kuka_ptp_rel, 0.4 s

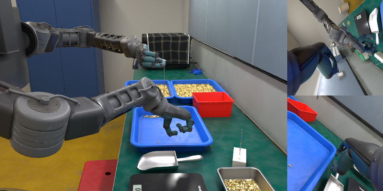R joints 68 8 -86 78 30 -57 63, 609 126 87, 14 10 -98, 92 35 17, 6, tips 18 31 107, 18 62 108, 7 43 74, -10 40 66. L joints 60 82 -66 123 150 -12 -151, 552 209 317, 95 -26 -17, 26 97 -2, 0, tips 18 -39 106, 19 -51 107, 6 -45 64, -10 -43 57. Torso joints 286. Base. Camera 610 -675 488, -15 94 -31, 99 15 -2

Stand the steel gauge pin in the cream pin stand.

R: PTP_REL {A1 -0.03, A2 2.98, A3 1.07, A4 -2.23, A5 0.94, A6 5.65, A7 -3.92}
R: GRIP(6.8)
L: PTP_REL {A1 26.74, A2 -7.08, A3 -29.33, A4 -3.03, A5 -20.00, A6 10.40, A7 23.77}
L: SET_thumb({thumb_x 1.1, thumb_y -2.9, thumb_z -1.7})
L: SET_index({index_x 0.5, index_y 2.1, index_z -1.1})
L: SET_middle({middle_x 0.0, middle_y 0.0, middle_z -1.1})
L: SET_ring({ring_x 0.0, ring_y 0.0, ring_z -1.1})
